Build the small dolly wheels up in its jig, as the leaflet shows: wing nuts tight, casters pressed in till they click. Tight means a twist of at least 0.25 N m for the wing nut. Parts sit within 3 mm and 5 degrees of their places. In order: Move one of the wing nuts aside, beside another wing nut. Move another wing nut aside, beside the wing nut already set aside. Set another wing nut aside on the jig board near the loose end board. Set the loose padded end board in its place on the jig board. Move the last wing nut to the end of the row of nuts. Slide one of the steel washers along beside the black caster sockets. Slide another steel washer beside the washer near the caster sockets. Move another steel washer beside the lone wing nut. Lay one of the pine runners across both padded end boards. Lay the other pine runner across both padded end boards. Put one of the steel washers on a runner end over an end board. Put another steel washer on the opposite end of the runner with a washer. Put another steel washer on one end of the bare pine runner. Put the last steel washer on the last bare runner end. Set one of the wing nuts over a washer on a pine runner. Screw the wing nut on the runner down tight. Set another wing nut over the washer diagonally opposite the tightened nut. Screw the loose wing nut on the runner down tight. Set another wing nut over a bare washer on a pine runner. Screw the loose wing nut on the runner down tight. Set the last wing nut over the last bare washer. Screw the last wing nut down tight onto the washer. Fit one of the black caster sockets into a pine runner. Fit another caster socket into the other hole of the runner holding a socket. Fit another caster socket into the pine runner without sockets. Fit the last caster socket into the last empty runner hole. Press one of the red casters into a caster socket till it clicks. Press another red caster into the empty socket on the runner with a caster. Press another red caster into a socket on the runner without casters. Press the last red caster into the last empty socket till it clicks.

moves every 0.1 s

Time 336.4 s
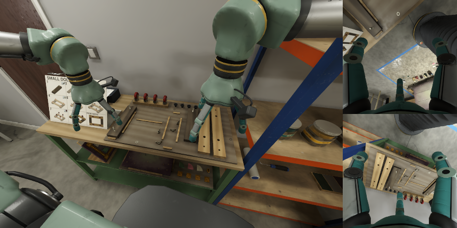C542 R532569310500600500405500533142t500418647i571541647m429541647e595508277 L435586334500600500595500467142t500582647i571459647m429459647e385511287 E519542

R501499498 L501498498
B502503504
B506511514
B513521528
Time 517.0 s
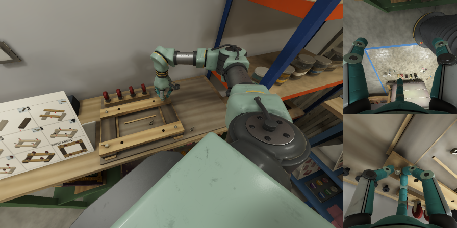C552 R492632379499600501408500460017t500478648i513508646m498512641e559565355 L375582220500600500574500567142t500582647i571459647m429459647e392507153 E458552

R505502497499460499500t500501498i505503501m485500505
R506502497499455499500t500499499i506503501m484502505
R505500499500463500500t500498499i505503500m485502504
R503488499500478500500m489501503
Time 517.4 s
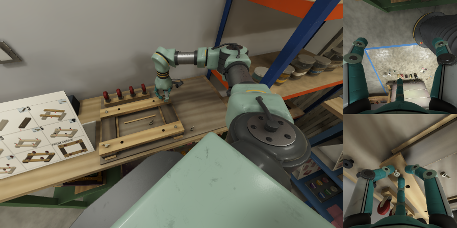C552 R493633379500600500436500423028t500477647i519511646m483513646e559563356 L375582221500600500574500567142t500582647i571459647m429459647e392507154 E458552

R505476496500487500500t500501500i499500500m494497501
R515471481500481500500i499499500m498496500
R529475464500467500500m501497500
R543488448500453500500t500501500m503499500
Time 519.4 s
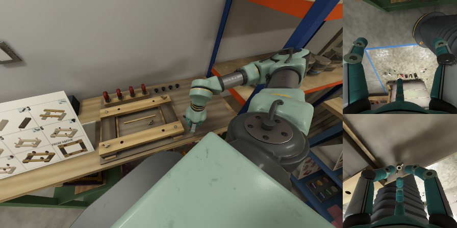C552 R531640333500600500575500434026t500479647i518510646m481510647e597559338 L375582221500600500574500567142t500582647i571459647m429459647e391507154 E458552

R500522499
R500516499
hold
hold
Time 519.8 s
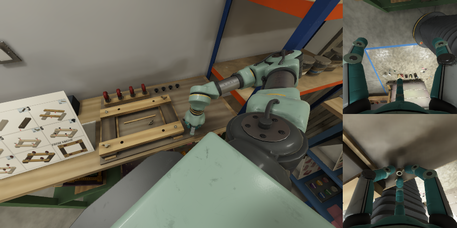C552 R530645332500600500575500434026t500479647i518510646m482510647e595561339 L375582221500600500574500567142t500582647i571459647m429459647e392507154 E458552

R501500499
Rt500505500i496498500m505498500
hold
Rt500505500i496498500
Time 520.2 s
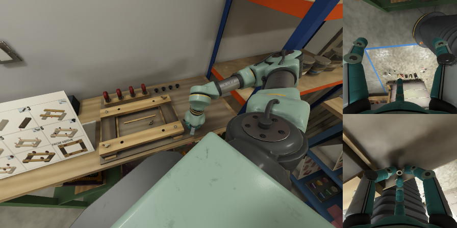C552 R530645332500600500575500434021t500482647i516509646m483509647e595561339 L375582221500600500574500567142t500582647i571459647m429459647e392507154 E458552

Rt500505500i496498500m506497500
Rt500505500i496498500
Rt500501500i499500500m506497499
Rt500502499i499499499m504498498
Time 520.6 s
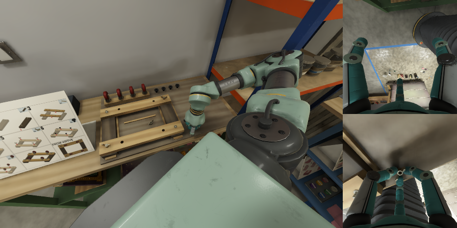C552 R530645332500600500575500434016t500485648i513509647m485509648e596561339 L375582221500600500574500567142t500582647i571459647m429459647e392507155 E458552

Rt500505497i495496497m508496496
Rt500507497i494495496
Rt500505498i494495497m504497498
R502498500t500505498i495494497
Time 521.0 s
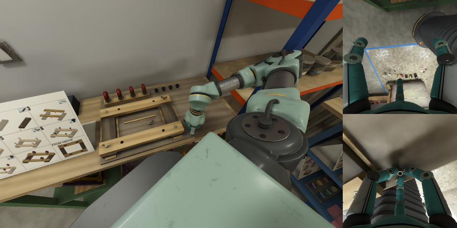C552 R530645332500600500575500434012t500487646i512509646m489508646e595561339 L375582221500600500574500567142t500582647i571459647m429459647e392507154 E458552

R502496500i496494498
R501494500
hold
hold
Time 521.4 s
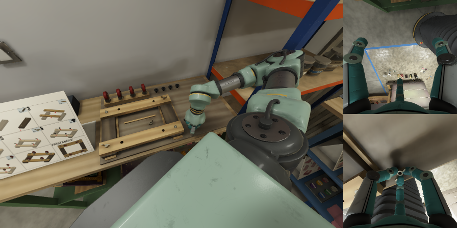C552 R530644332500600500575500434012t500486647i513508647m489508646e596560339 L375582221500600500574500567142t500582647i571459647m429459647e391507154 E458552

Rm502497499
hold
hold
R498488499500496500500
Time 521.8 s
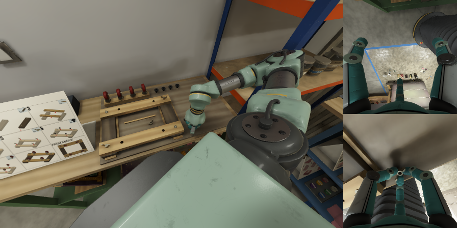C552 R530644333500600500575500434012t500486647i512508647m488507646e596560339 L375582221500600500574500567142t500582647i571459647m429459647e392507154 E458552

R494476498500489500500
R484465498500474501500e491491508
R476464497500459500500i496493497m501497499e481492515
R468467497500448500500e470491522
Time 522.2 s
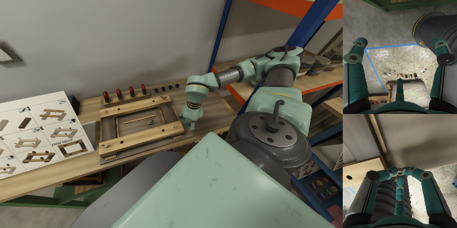C552 R524633332500600500593500463012t500486647i513508646m488507646e593558341 L375582221500600500574500567142t500582647i571459647m429459647e391507154 E458552

R465473496500443499500
R465479496500443500500
R468484496500447500500
R476492497500458500500
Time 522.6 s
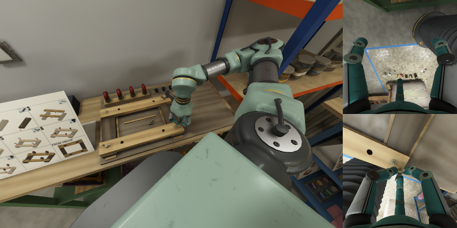C552 R513626331500600500596500529013t500486647i513508646m488507646e581556348 L375582221500600500574500567142t500582647i571459647m429459647e392507154 E458552

R483498497500470500500
R491502498500483500500
hold
hold
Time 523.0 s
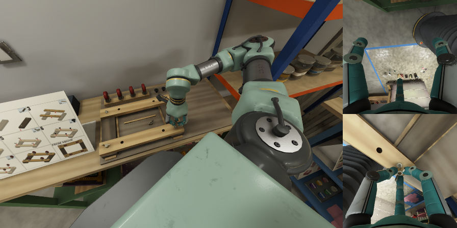C552 R509627331500600500588500548013t500486647i513508646m488507646e575555351 L375582221500600500574500567142t500582647i571459647m429459647e392507154 E458552

hold
hold
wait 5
R501505499
R500510499
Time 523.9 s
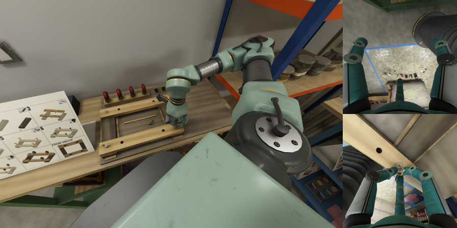C552 R509628331500600500588500548013t500486647i513508646m488507646e575556351 L375582221500600500574500567142t500582647i571459647m429459647e392507154 E458552

R500513498
R500512499
hold
hold
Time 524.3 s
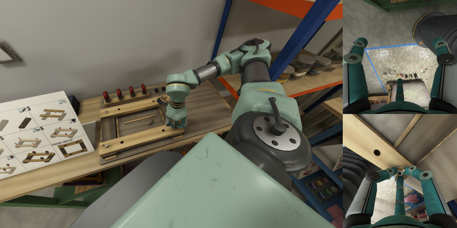C552 R509632330500600500588500548013t500486647i513508646m488507646e574558351 L375582221500600500574500567142t500582647i571459647m429459647e392507154 E458552

hold
R501499499
hold
hold
R501501499
